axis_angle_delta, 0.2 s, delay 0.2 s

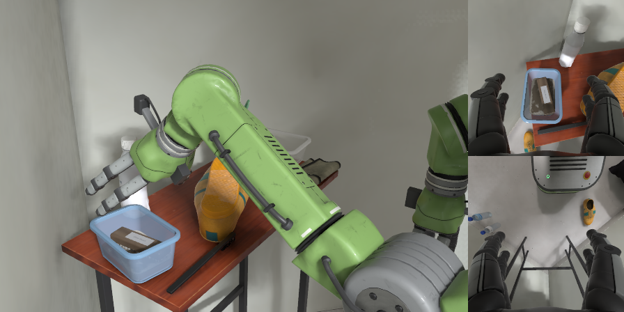R 360 -146 20, 0 0 -100, 0 100 0, 126, tips 18 -74 147, 18 74 147, -18 74 147, -18 -74 147. L 773 97 155, 68 -14 -72, -20 -98 0, 126, tips 18 74 147, 18 -74 147, -18 -74 147, -18 74 147. Camera 256 571 510, 52 -75 -41, -82 -57 1

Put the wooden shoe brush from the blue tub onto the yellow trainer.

right position: 0.0 -0.1 -0.9; rotation: -0.17 -0.96 0.24 0.1
left position: 0.0 -0.1 -0.9
